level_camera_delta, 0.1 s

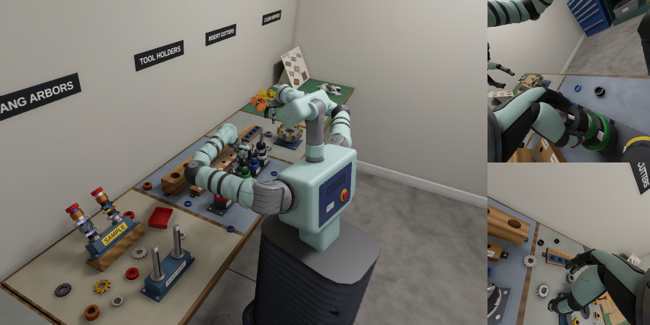R 183 767 1613, 0 100 0, -44 0 90, 58, tips 13 4 104, 20 74 106, 5 74 105. L 50 868 1344, 0 100 0, -80 -1 -61, 42, tips 11 -12 104, 20 -66 105, 5 -67 105. Base. Camera 1002, 3 55 84, 100 -6 0

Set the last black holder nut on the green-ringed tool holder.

R500500500500500500499t499500500i500500500m500500501 L500500498500549500485t503480496i499511498m500513497 B500500500
